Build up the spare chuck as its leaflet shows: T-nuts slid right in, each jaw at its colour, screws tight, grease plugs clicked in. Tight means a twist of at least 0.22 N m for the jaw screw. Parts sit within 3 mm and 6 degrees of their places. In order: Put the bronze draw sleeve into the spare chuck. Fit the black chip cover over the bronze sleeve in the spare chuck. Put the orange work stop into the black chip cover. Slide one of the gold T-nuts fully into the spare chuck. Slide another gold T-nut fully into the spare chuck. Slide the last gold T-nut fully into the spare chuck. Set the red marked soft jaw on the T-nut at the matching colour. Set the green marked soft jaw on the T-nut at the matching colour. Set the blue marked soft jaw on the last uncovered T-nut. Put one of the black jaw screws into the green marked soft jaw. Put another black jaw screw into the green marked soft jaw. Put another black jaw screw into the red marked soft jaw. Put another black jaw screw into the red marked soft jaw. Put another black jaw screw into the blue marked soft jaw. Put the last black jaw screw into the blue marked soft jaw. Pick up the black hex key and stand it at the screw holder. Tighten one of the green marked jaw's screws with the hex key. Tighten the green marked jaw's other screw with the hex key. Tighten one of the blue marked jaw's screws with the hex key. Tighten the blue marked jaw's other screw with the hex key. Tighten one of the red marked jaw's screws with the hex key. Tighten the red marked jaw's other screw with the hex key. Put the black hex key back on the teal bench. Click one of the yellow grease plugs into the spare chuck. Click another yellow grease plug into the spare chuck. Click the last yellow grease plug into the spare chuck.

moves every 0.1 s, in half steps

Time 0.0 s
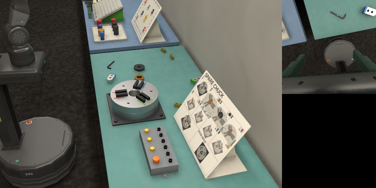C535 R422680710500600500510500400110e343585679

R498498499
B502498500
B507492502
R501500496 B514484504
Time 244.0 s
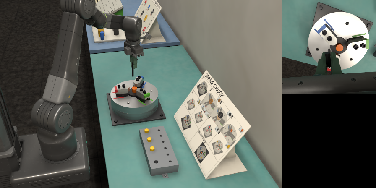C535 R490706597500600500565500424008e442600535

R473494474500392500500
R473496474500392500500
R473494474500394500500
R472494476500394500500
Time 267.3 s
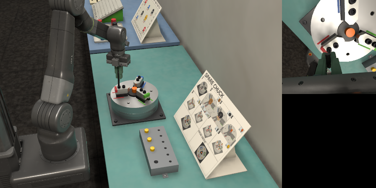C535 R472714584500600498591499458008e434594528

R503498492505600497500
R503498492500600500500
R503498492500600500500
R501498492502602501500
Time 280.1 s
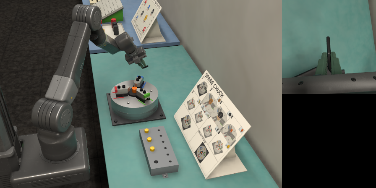C535 R502732643545584530588453499008e443624562

R413514585530516512500
R412514583529514514500
R412512581527514515500
R412514583527514515500
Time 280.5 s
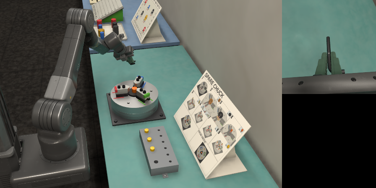C535 R483735662540581542591465480008e435630569

R412514583527514515500
R412514583529514516500
R412512583528514518500
R412514583526514517500
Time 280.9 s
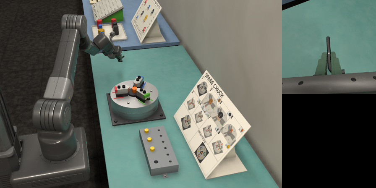C535 R464739681536576553592482464008e426640576

R412516581526512517500
R422532571524510516500
R438550560518508514500
R463568536512506508500
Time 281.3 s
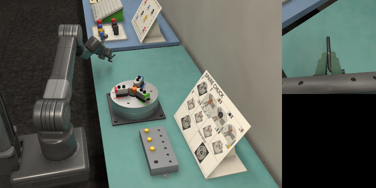C535 R449748696532572562589498455008e418654582

R482572515507502504500
R495554503
R501530498
R501516496
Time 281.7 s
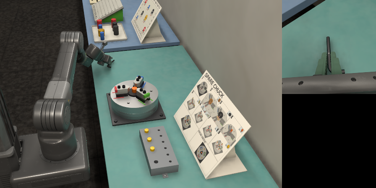C535 R447758697532571563589500455008e418664585

R501510496
R501506496
hold
hold
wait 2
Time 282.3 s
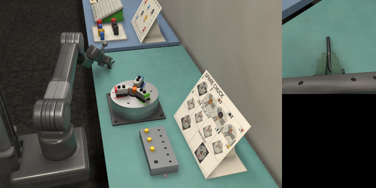C535 R448760697532571563589500455008e418666586

hold
hold
R501496496
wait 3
R499498497500500500518
hold
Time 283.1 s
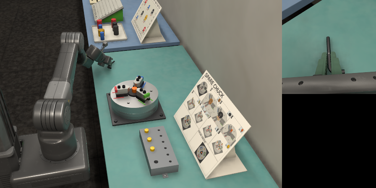C535 R448759697532571563589500455008e418665586

hold
hold
hold
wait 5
R497492491
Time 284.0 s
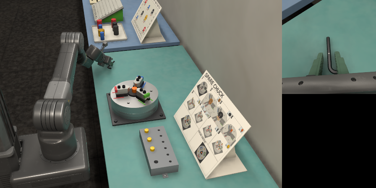C535 R448759696532571563589500455026e418665586

R492482480
R491458476
R493432477
R502420463495500503500
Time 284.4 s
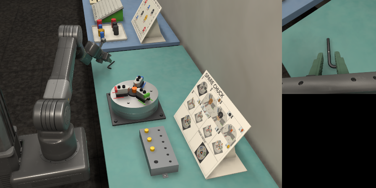C535 R446749692532571563589500455026e418655583

R517424436487500506500
R531438411480500510508
R539458393473500512500
R542472385470500513500
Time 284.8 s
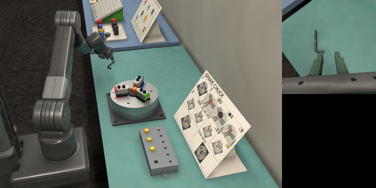C535 R453737672526582551589500455032e420635573

R543478382470500513500
R542478379470500513500
R544478380470500515500
R543478382470500515500
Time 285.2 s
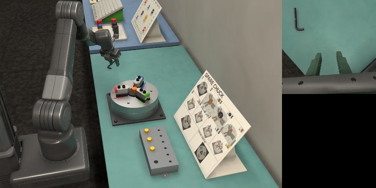C535 R462732647516593533590500456034e426620563

R543478382470500515500
R542476379470498513500
R544476380470498513500
R543476382473500512500
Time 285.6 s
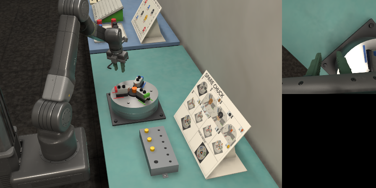C535 R471727622506599513590500457034e433611552

R543478382478500510500
R542478379483500507500
R544476380485500506500
R544476380490500505500
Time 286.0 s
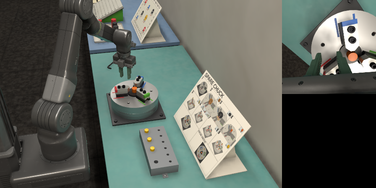C535 R480723597501600502590500457034e439603541

R544478380
R542478379496498501500
R541476381
R543476383
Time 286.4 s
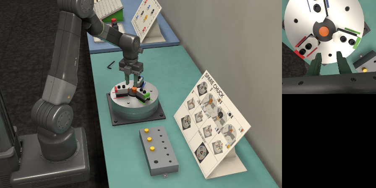C535 R489718571500600500591500458034e442595526

R543476382
R544478380
R544482380
R543494382
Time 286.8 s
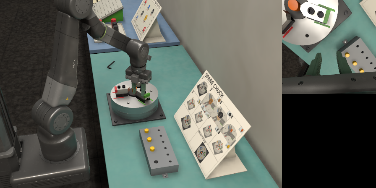C535 R499714546500600501591500458034e443590512

R542514385500498500500
R535538400
R528562421
R519578447
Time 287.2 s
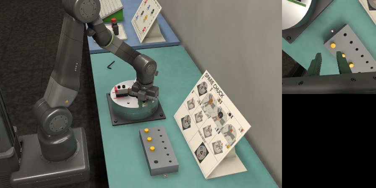C535 R505724527500600501591501458034e451591507

R513590468
R506580481
R503558491
R499532497
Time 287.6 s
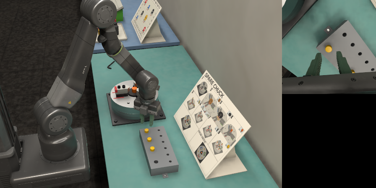C535 R507739523500600500591501458034e463598513

R498514499
hold
hold
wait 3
R497498501
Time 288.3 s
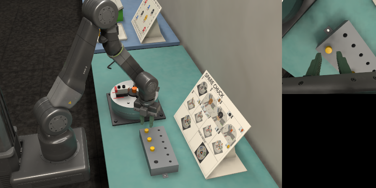C535 R507740524500600500591500458034e465599514

hold
hold
hold
R499510497
R497524497
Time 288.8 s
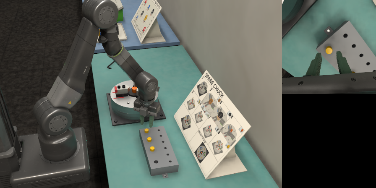C535 R507741524500600500591500458034e465600514

R497534497
R499538497
R499534497
R498524499
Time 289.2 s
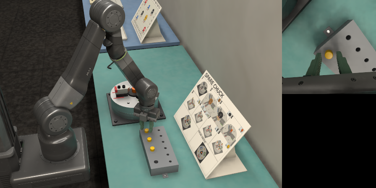C535 R507748523500600500591500458034e471605518

hold
R498502499
R499500497498500499466
hold
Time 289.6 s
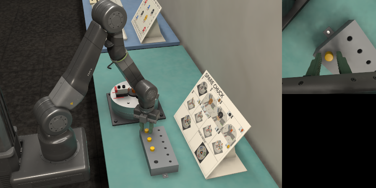C535 R507750523500600500591500458034e472606519

R498498499500500500500
hold
hold
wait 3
R498482499
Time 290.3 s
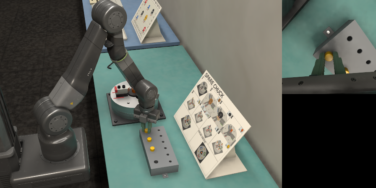C535 R507750524500600500591500458018e472606519

R497462501
R492434512
R486416531
R472422565
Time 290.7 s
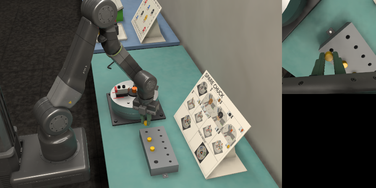C535 R505737527500600500591500458018e461598515

R461440592
R456456608
R455464611
R454468613
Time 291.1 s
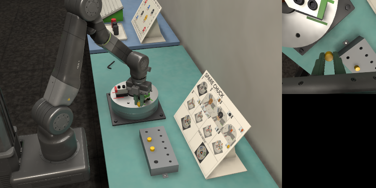C535 R497727549500600499591499458018e449594519

R456466616
R456466616
R454468613
R454470613
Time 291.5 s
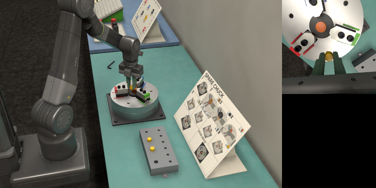C535 R487719574500600499591499458018e442595527

R455472611
R456492608
R459518598
R470550572
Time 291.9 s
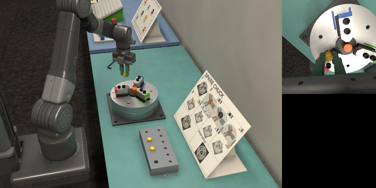C535 R478718598500600499591499458018e438601538

R482572542
R492568518
R498546506
R501522498
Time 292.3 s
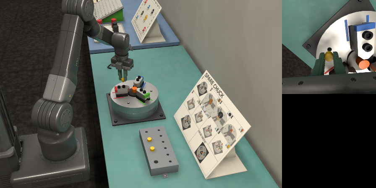C535 R475731604500600500591500458018e439608548

hold
hold
hold
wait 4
R501510496
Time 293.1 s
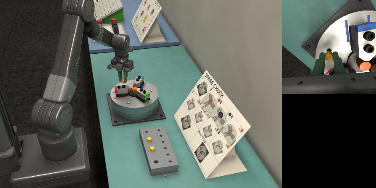C535 R475732604500600500591500458018e439609548

R501522496
R499524496
R499518497
R499516497
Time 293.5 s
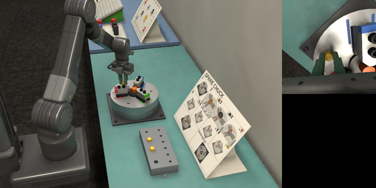C535 R476737604500600500591500458018e440611550

R499516497
R499514497
R499512497
hold
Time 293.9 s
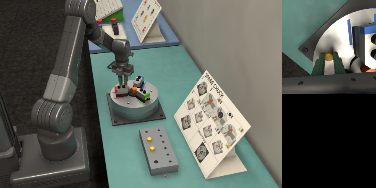C535 R476739604501600500591499458018e440612552

hold
R499506496
R499502496
R499496496
R499492496
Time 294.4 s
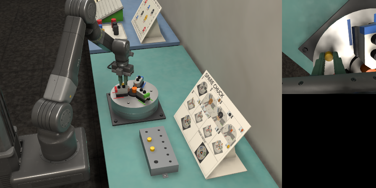C535 R476739604500600500591500458018e440612551

hold
hold
hold
R499494497500500500514
R499496497
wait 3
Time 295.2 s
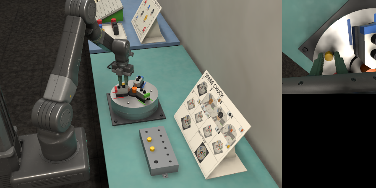C535 R476739604500600500591500458032e440612551

R501496498
R501484498
R499466496
R501436490
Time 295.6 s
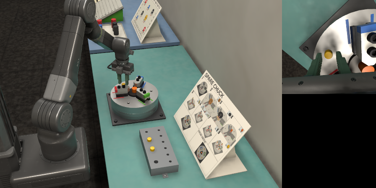C535 R476735603500600500591500458032e440610549

R505416478
R516418451
R526438422500500500503
R534470402
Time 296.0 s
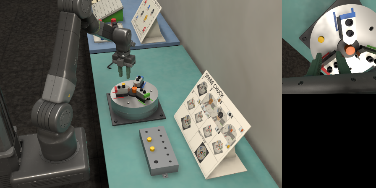C535 R479719593500600500591500458032e438600536

R540498391
R541516387
R539522387
R539524387
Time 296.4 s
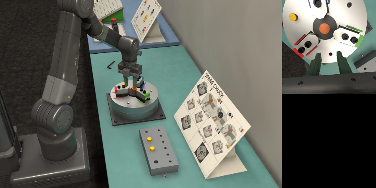C535 R488721570500600500591500458035e443595525

R539522387
R539522387
R541522387
R541522387
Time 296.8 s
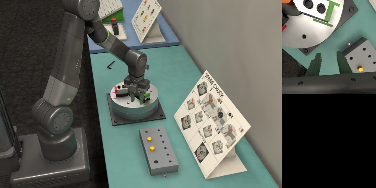C535 R497727546500600500591500458035e449593517

R541522387
R539522389
R539524389
R536528396
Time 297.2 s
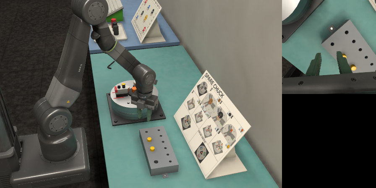C535 R505732521500600501591501458035e458594509

R531532411
R520534446
R509532478
R502520494
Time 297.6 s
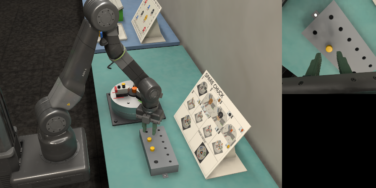C535 R510739509500600501591500458035e467598506

hold
hold
hold
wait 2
R499500502
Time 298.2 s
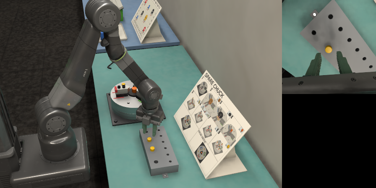C535 R510740509500600500591500458035e468598506

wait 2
R498498499
hold
R498500499
R498510499
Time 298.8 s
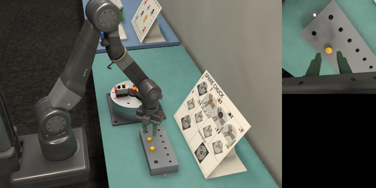C535 R510740509500600500591500458035e468599506

R498522499
R496532499
R496538499
R498532499
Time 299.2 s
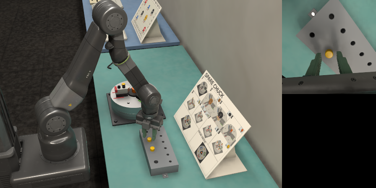C535 R510747509500600500591500458035e473603509

R498524499
R498512499
hold
hold
R498498499500500500465
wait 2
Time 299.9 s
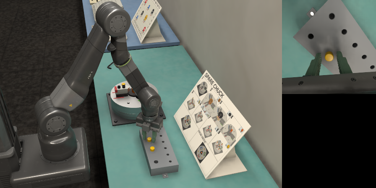C535 R510750509500600500591500458035e476605510

hold
hold
hold
hold
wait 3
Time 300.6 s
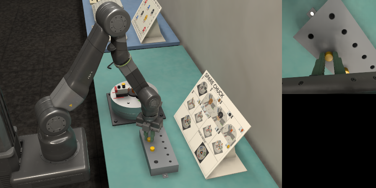C535 R510750509500600500591500458018e476605510

R498482499
R497462503
R484448529
R470446558
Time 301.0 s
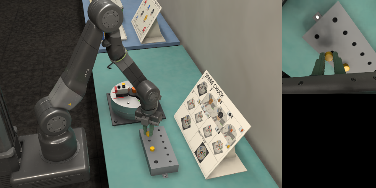C535 R508742513500600500591500458018e470600509

R457454587
R449464605
R445468615
R445468615
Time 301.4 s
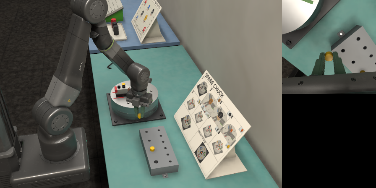C535 R497734536501600499591499458018e455596516

R445470615
R446472613
R451478604
R458486589
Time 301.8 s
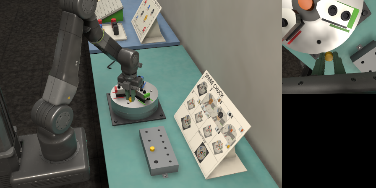C535 R486728559501600499591499458018e445595524

R472506558
R487524525
R497520508
hold
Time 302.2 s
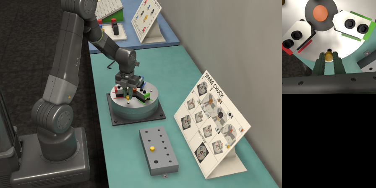C535 R484732565500600500591500458018e444597529

hold
R499500497
R499502497
R499512496
R502522494
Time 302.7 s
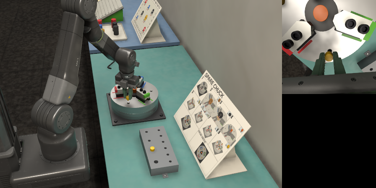C535 R484733565500600500591500458018e444598530

R501524496
R499520497
R499518497
R499516497
